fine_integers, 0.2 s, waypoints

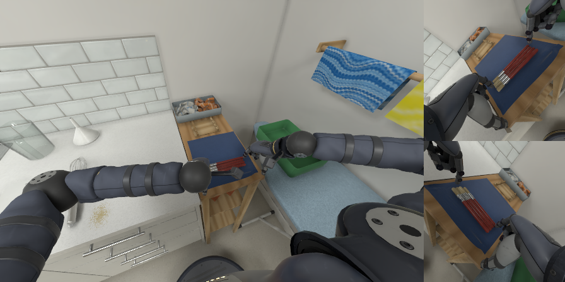R 398 -309 950, -1 0 -100, 96 28 0, 59, tips 16 -2 124, 15 99 126, 7 44 74, -10 40 66, -21 39 59. L 400 -99 950, -1 0 -100, -96 29 1, 56, tips 15 3 124, 15 -94 126, 6 -43 74, -10 -40 66, -21 -39 59. Base. Head -20 46. Camera 126 -28 1442, 66 -24 -72, -34 -94 0
39833,-30902,94953,-18823,-25081,19,5873,1553,-216,12438,1548,9913,12570,662,4402,7433,-991,4014,6599,-2115,3905,5943,39952,-9886,95013,18695,-25159,-80,5641,1475,251,12420,1512,-9441,12559,596,-4341,7427,-971,-3995,6608,-2107,-3922,5945,0,0,0,-3503,7975

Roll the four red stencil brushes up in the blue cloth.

39696,-30745,95036,-17695,-25856,-109,4302,1453,984,12438,1448,8813,12570,665,4400,7422,-996,4022,6595,-2088,3896,5949,39835,-9963,95000,17694,-25875,-88,3967,1475,-1049,12420,1512,-8341,12559,597,-4339,7497,-980,-3985,6524,-2080,-3912,5950,-2,0,2,-3505,7974
